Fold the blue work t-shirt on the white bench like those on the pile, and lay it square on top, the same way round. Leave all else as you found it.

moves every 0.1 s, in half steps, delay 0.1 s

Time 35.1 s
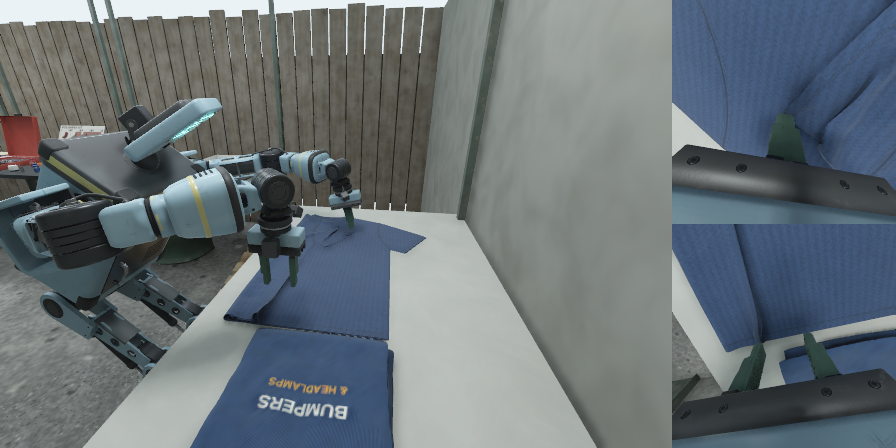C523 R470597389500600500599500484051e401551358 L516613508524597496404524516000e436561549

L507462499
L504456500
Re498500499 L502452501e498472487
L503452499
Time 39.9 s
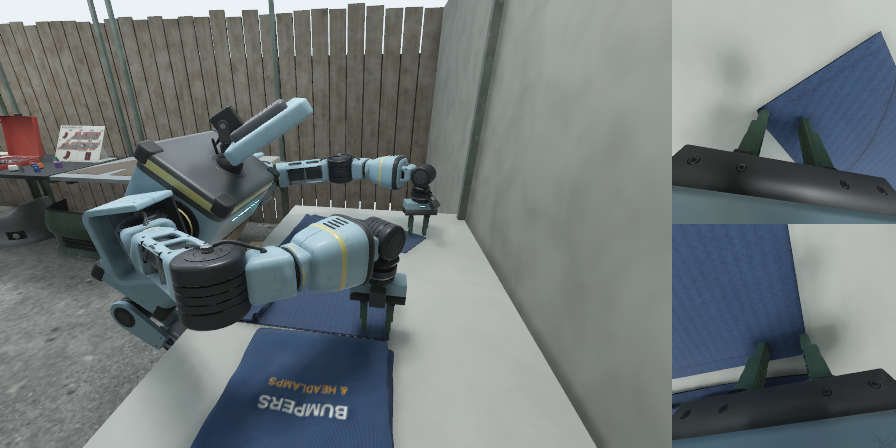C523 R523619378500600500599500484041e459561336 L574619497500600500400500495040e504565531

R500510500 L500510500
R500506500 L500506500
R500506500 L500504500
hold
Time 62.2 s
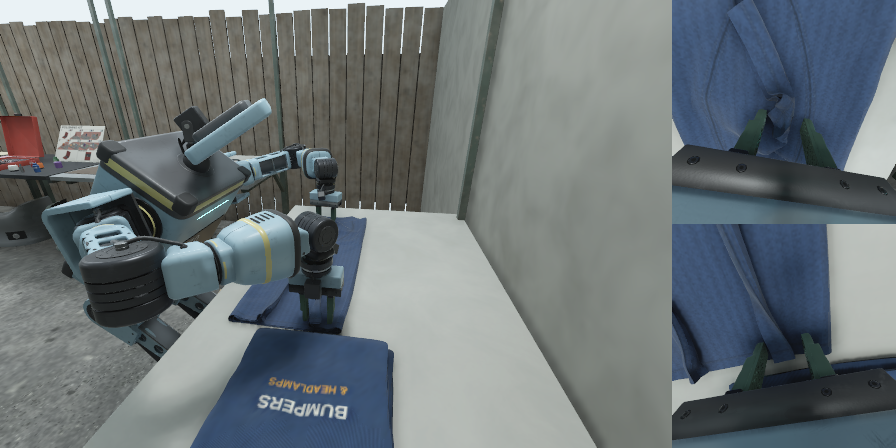C523 R491617383500600500599500484045e431560337 L491615512500600500407500536045e456563581

hold
hold
R500502500 L499502497
R497504501 L497504496
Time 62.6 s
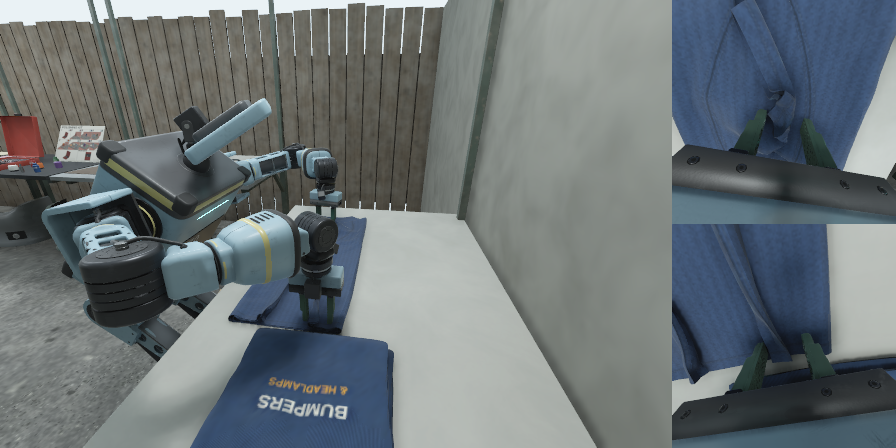C523 R491617383500600500599500484045e431560337 L491615512500600500407500536045e456562581

R489504503 L489504499
R482502504 L480502503
R476498505 L475502504
R476498505 L475502504
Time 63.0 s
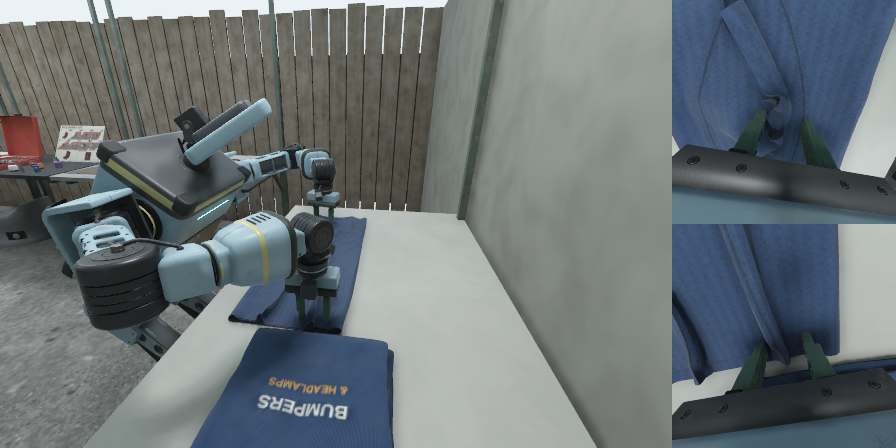C523 R487618384500600500599500484045e429560335 L487616512500600500407500536045e455563583

R476500505 L476500502e492496509
R476500505 L476500502e492496509
R476500502 L476502502e492498509
R477500503 L475502504e492502509
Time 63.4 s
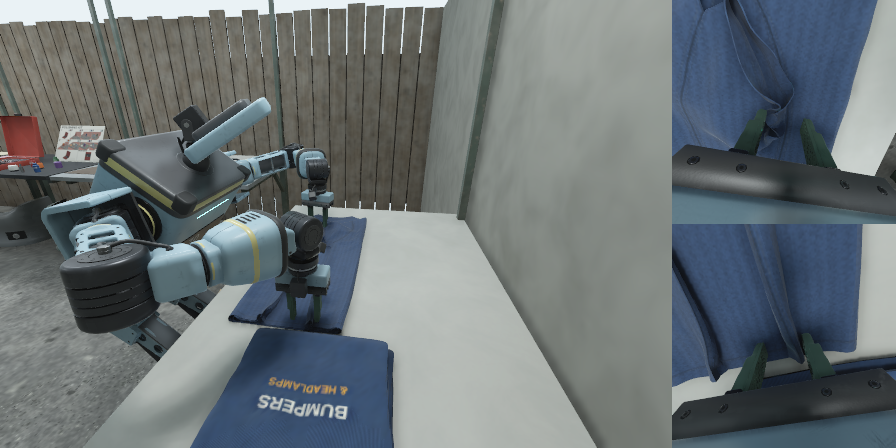C523 R482618385500600500599500484045e426560333 L482616513500600500407500536045e452563584

R476500505 L476500502e491500508
R476500505e494500494 L476502502e492500507
R477500503e490502490 L476502502
R477498503e488498493 L477500503
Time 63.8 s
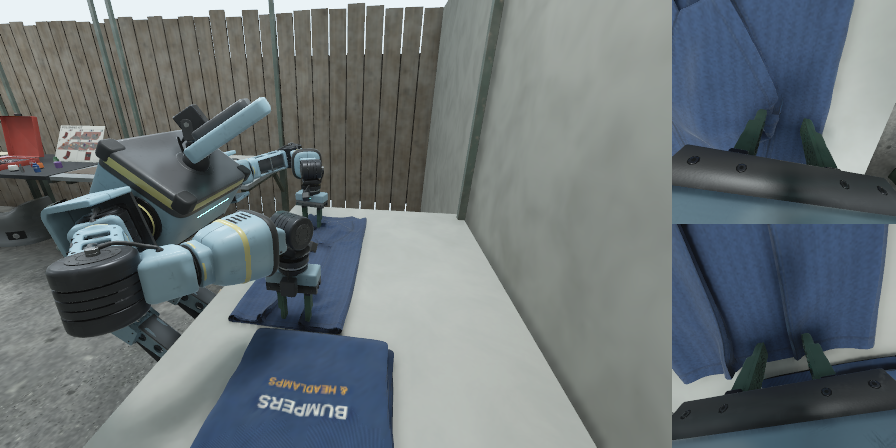C523 R477618386500600500599500484045e424560331 L476616514500600500407500536045e450563586

R484492505 L482494504
R489488503 L486488501
R493484501 L489482499
R498478499 L489476499
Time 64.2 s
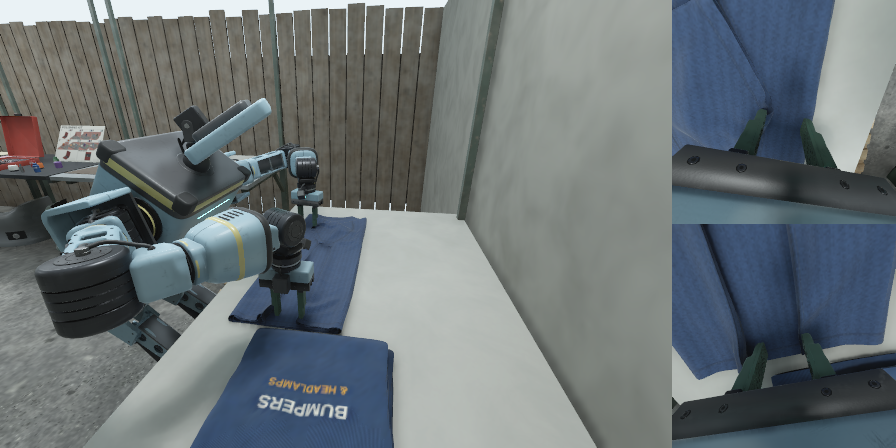C523 R474615387500600500599500484045e423559330 L473614514500600500407500536045e449562587

R500472500 L490470497
R503468499 L491466495
R507464499 L492462493
R510458499 L496454491e506476490
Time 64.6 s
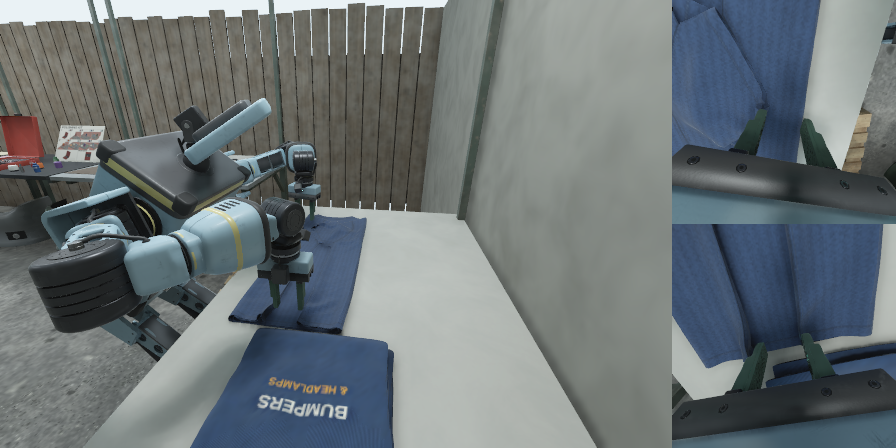C523 R475608387500600500599500484045e422556331 L471606513500600500407501536045e449560587

R511452497 L497450489e507472488
R513452498 L497448489e505470487
R509470500 L497468494
hold
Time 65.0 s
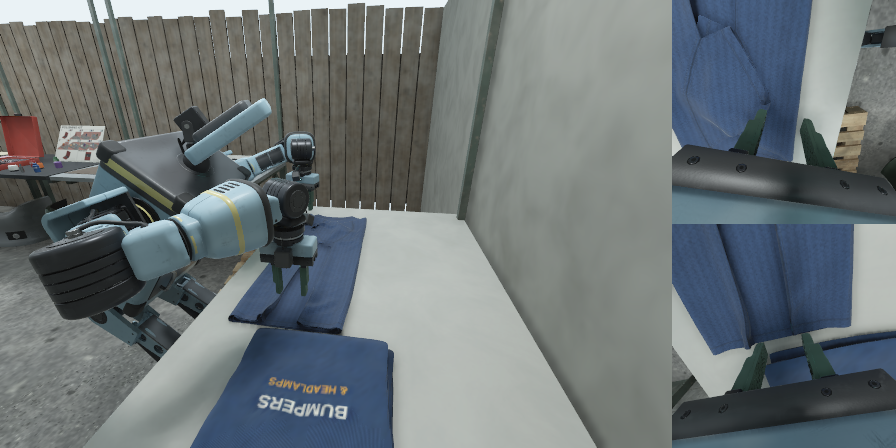C523 R477599386500600500599500484045e423552333 L470597511500600500407500536045e450554584

L500500500
hold
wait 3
R503500504 B500498500
R502500508 B500495500
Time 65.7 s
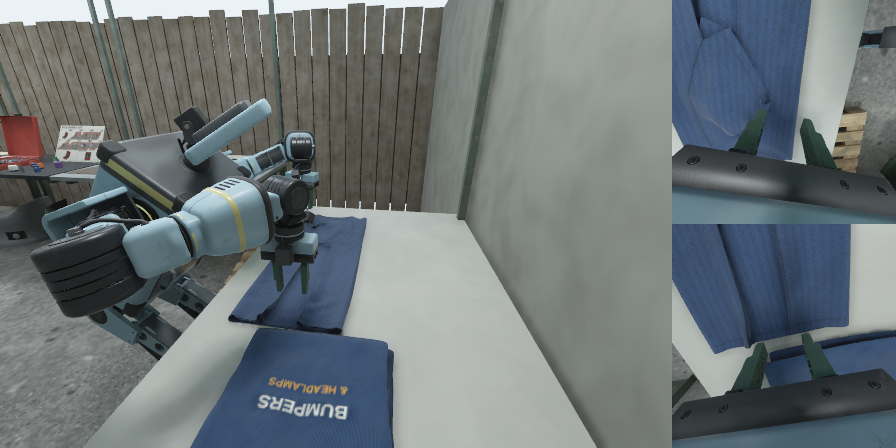C523 R477599386500600500599500484045e423552333 L470597511500600500407500536045e450554584

R502500513 B500493500
R503502515 B499491500
R507500520 B499490500
R506500522 B499488501
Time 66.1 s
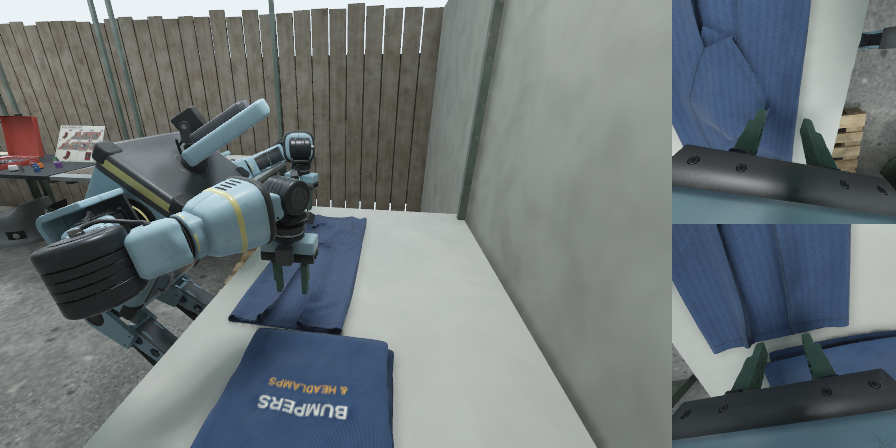C523 R477599386500600500599500484045e425552331 L469597507500600500407500536045e449554581

R507500525e514488515 B499487501
R508500527 B499486500
R507500529 B499485500
R506502531 B498484500
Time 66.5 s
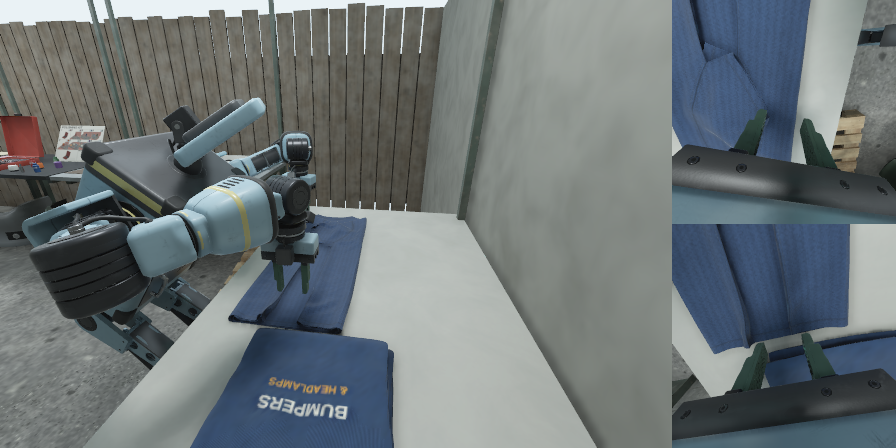C523 R477599387500600500599500484045e428550329 L468597501500600500407500536045e448554575

R508500527 B498485500
R508498527 B499485500
R507500529 B499486501
R507502525 B499487501
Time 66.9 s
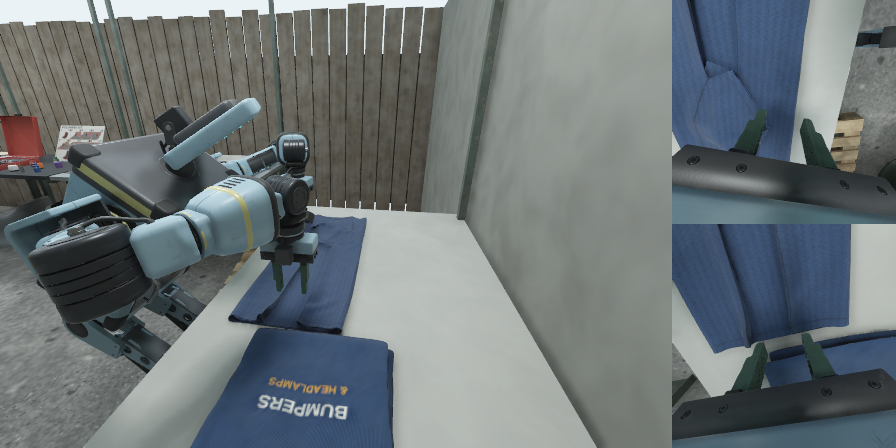C523 R477599386500600500599500484045e429550327 L466597495500600500407500536045e446554570

R506500522 B499488500
R505500519 B499490500
R505500516 B499492500
R503500515 B500493500
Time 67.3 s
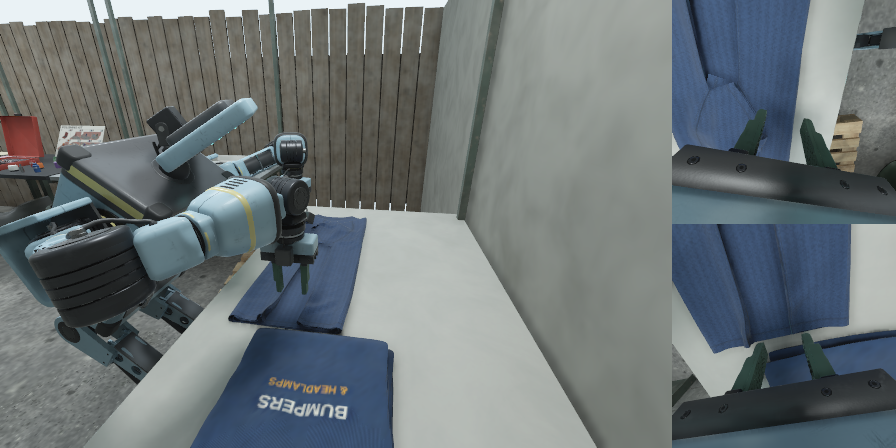C523 R477599386500600500599500484045e431549325 L465597490500600500407500536045e445554565

B500495500
R501500503
hold
hold
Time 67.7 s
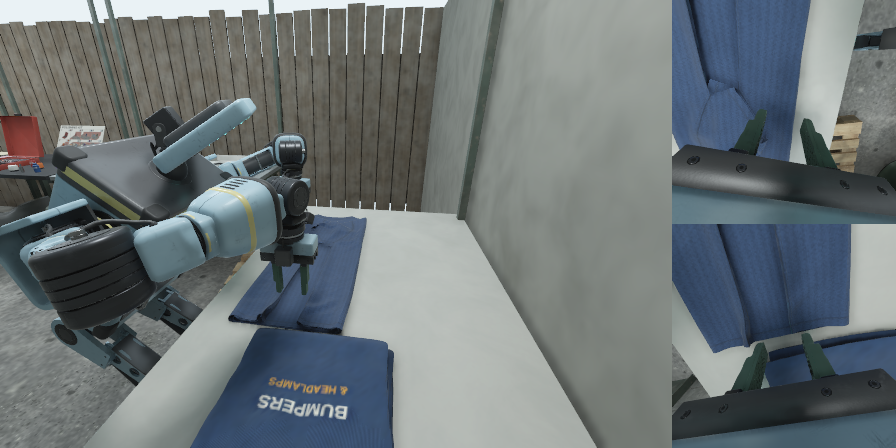C523 R477599386500600500599500484045e432549325 L465597489500600500407500536045e444554563

hold
hold
hold
Le504512500
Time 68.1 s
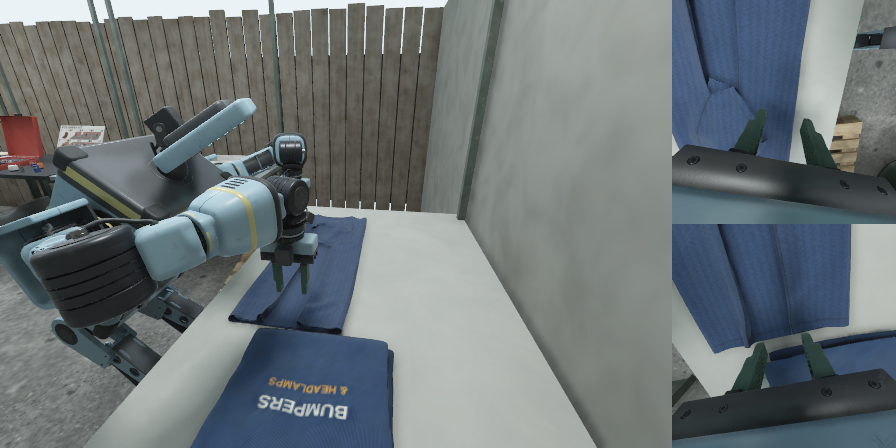C523 R477599386500600500599500484045e432549325 L465597489500600500407500536045e444554563

Le510526499
Le512528495
Le511528497
R500500500500500500495 L500500500500500500495e508522498
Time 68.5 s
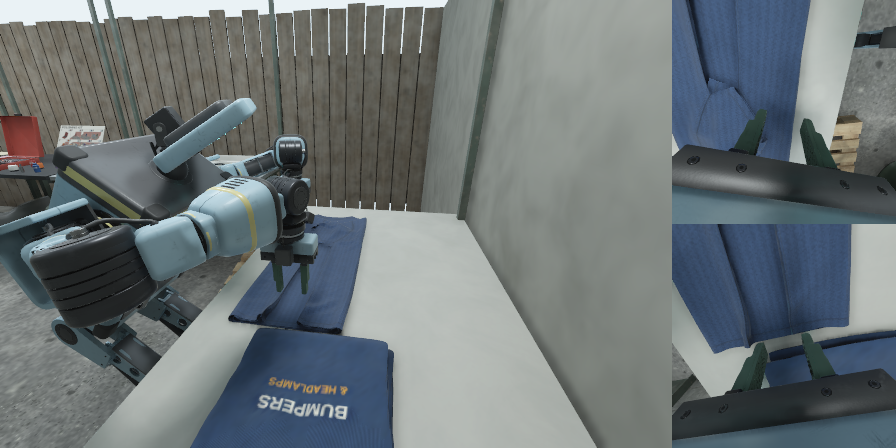C523 R477599386500600500599500484045e432549325 L465597489500600500407500536045e446560562

R503500499500508500500 L498500492500492500500e514514487
R507500499500518500500 L496500479500480500500
R513500498500524500500 L494500467500472500500
R514500499500526500500 L492500461500470500500
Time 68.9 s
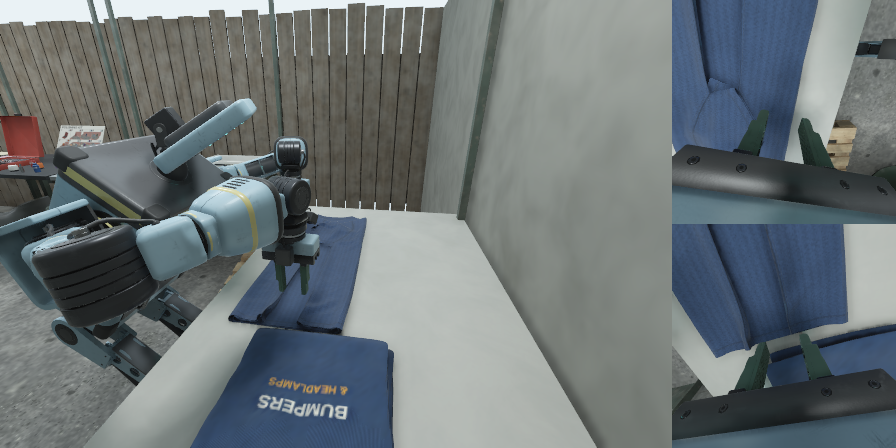C523 R479599386500600500596500473040e433549325 L464597485500600499403500523040e450561559

R516500500500526500500 L492500457502472501500
R517500498500526500500 L493500452502472501500
R517502498500526500500 L491500447500470500500
R517502498500524500500 L488500443500470500500
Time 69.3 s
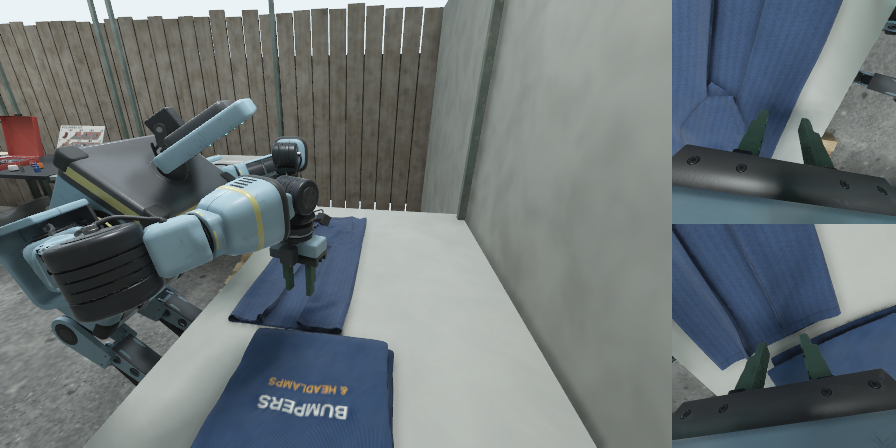C523 R482599386499600500589500454040e434549327 L462597474500600500400500501040e458558549

R519500499500524500500 L488500440500472500500e530476446
R520500497501526498500 L488500436500472500500
R520500497501526498500 L488500431498472499500
R518502496500524500500 L486502430500472500500
